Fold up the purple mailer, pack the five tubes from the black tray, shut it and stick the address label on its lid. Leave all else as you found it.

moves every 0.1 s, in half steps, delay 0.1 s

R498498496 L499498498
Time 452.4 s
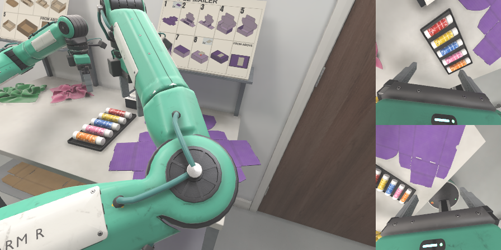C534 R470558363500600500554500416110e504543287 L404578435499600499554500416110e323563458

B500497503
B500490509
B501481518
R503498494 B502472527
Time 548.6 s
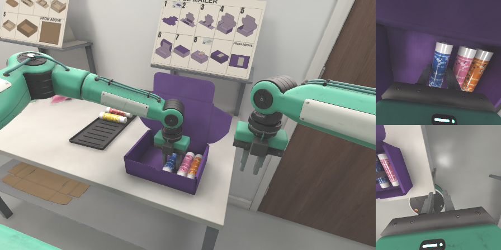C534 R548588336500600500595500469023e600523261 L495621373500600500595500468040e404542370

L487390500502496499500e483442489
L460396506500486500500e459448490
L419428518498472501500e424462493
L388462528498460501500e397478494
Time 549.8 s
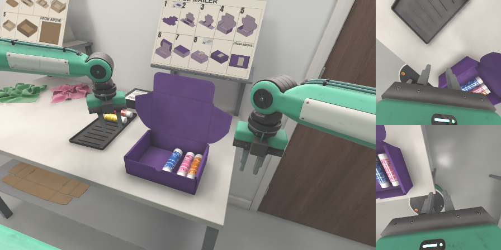C534 R548588336500600500595500469023e600523261 L434597392501600500587499549040e347530357

L449518604500444500500e505518509
L471524620498444501500e536516524
L480526624501444502500
L482526623501444502500
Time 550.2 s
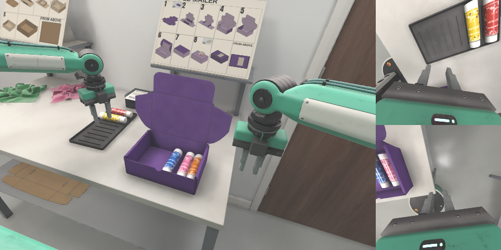C534 R548588337500600500595500469023e600523261 L425601413501600499563500578040e351534360

L482524623502444499500
L483522613502448499500e572526534
L488518592503458501500
L495510562503472501500
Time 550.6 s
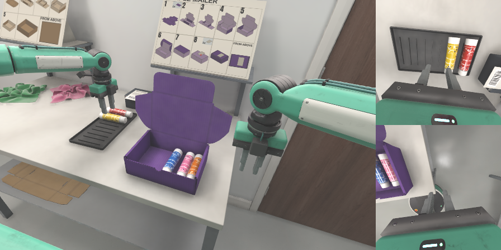C534 R548588337500600500595500469023e600523261 L421606438501600499527501596040e364539367

L498504526
hold
hold
hold
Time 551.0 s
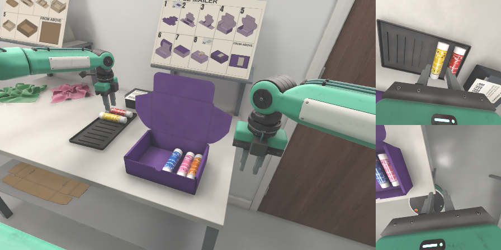C534 R548588336500600500595500469023e600523261 L421607444500600500519500598040e367541368

hold
hold
L502500499
hold
L501498497
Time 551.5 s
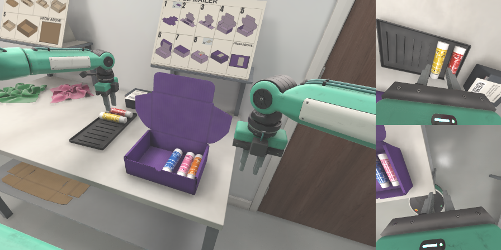C534 R548588336500600500595500469023e600523261 L421608444500600500519500598040e367541368

hold
hold
L501514497500498500506
L504534495
L504552495
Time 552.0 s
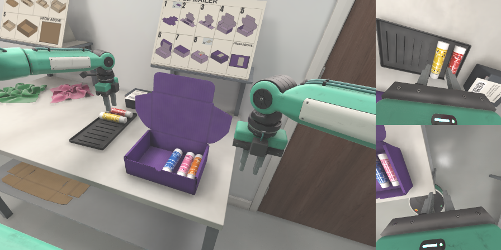C534 R548588336500600500595500469023e600523261 L422610444500600500519500598046e368543368

L503558496
L501554497e509524504
L499540498
L499520498
